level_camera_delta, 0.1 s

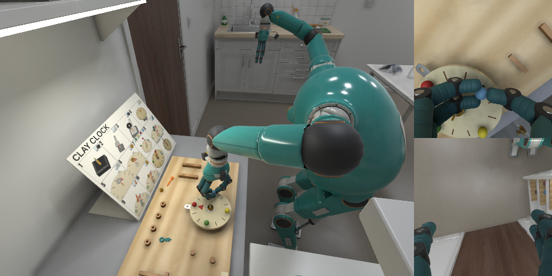R 312 382 1286, 0 100 0, -37 0 -93, 126, tips 0 -75 146, 12 74 147, -12 74 147. L 9 594 461, -7 100 -5, 87 9 48, 5, tips 0 12 129, 12 -10 130, -12 -10 131. Base. Camera 645, -2 61 80, 100 3 0

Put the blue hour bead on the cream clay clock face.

R500500500 L500504500500500500495t500498499i500502499m500502499 B500500500
